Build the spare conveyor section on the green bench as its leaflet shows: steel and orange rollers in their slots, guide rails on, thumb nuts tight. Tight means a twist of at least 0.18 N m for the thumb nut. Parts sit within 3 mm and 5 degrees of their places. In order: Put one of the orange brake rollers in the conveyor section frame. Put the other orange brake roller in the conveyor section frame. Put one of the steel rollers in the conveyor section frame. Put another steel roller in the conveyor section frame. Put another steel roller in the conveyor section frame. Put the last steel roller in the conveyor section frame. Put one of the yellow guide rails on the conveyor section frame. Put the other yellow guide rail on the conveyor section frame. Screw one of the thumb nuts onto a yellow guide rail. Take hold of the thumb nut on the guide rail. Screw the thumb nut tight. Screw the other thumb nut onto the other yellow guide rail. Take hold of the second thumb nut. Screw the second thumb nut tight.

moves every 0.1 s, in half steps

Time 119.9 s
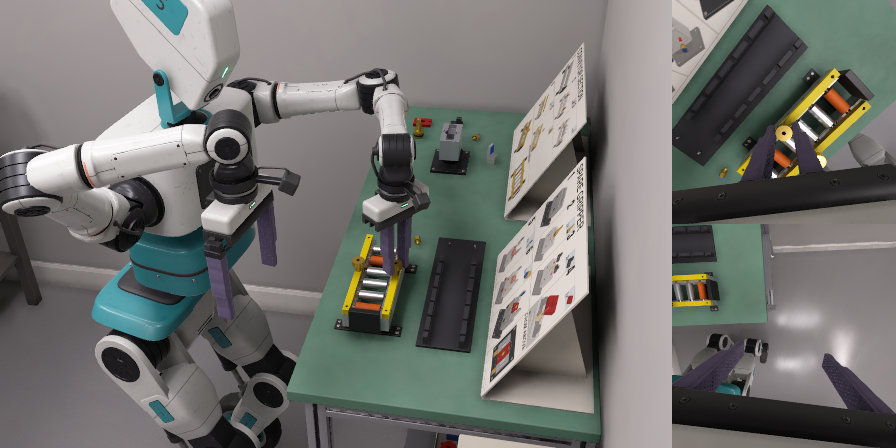C534 R457704509500600500459500409128e384652510 L520756585500600500415500448034e516696659

L500500500500518500500
L500502500500434500500
L500500500500396500500
L500500500500390500500e498486502
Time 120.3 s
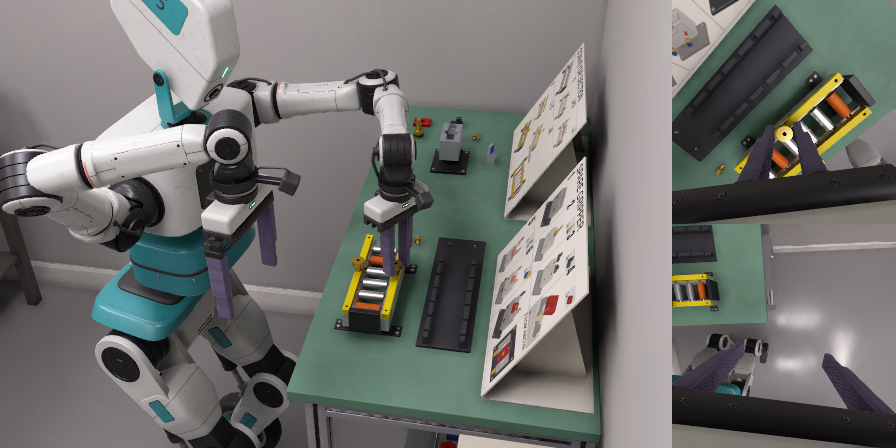C534 R457704509500600500459500409128e384652510 L520756585499600500425500434031e516696659

L500500500500392500500
L500500500500392500500
L500500500500390500500
L500500500500390500500
